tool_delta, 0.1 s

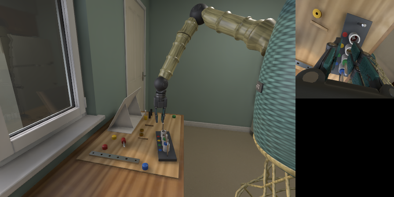R 82 396 878, 0 100 -1, 100 0 0, 25. Base. Camera 563, 0 28 96, 100 -1 0

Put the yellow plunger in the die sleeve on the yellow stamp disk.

R551484503501501501500 B500500500
